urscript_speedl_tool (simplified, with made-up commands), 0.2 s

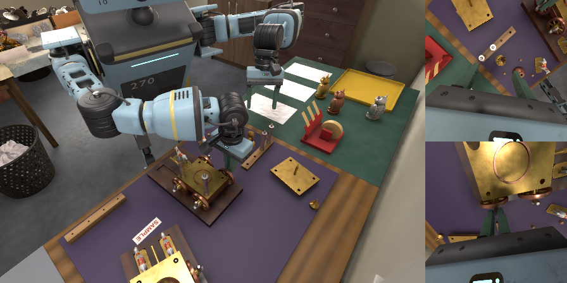R 37 544 443, 0 100 0, -76 0 65, 9. L 149 455 634, -3 97 -26, -100 0 9, 72. Base. Camera 1399, -2 70 71, 100 3 0

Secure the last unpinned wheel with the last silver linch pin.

right: speedl(in_tool([0.000, 0.001, 0.032, 0.00, 0.00, 0.00]), a=5)
right: rq_move(255)
left: speedl(in_tool([0.000, 0.000, 0.000, 0.00, 0.00, 0.00]), a=5)
left: rq_move(87)
set_base([0.000, 0.000, 0.00])
